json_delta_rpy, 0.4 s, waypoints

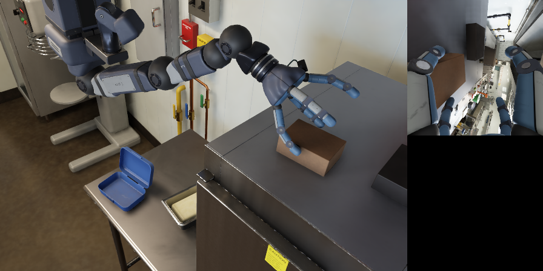R 729 208 890, 88 22 -42, 45 -64 63, 145, tips 0 -81 147, 80 0 147, 0 80 147, -80 0 147. Base. Camera 1018 -341 1332, -59 48 -65, 61 79 2

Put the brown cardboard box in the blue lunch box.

{"arm": {"position": {"x": 3.8, "y": 1.1, "z": -19.9}, "rotation": {"roll": -0.6, "pitch": 1.7, "yaw": 0.0}, "grip": 0.96, "index": {"index_x": 0.0, "index_y": 0.0, "index_z": 0.1}, "middle": {"middle_x": 0.0, "middle_y": 0.0, "middle_z": 0.1}, "ring": {"ring_x": 0.0, "ring_y": 0.0, "ring_z": 0.1}}}
